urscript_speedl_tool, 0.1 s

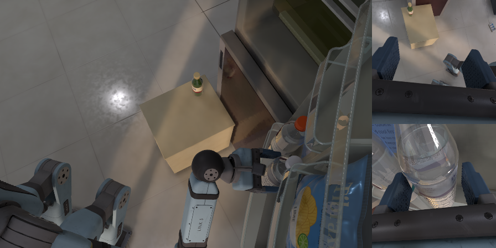R 167 675 126, 95 30 -4, -4 0 -100, 75. L -570 368 525, 76 65 0, 7 -8 -99, 94. Camera 1732, -7 93 36, 100 8 0

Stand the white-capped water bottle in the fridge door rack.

speedl(in_tool([-0.040, -0.018, -0.152, 0.09, 0.02, -0.02]), a=5) # right
rq_move(0) # right
speedl(in_tool([0.000, 0.000, 0.000, 0.00, 0.00, 0.00]), a=5) # left
rq_move(0) # left
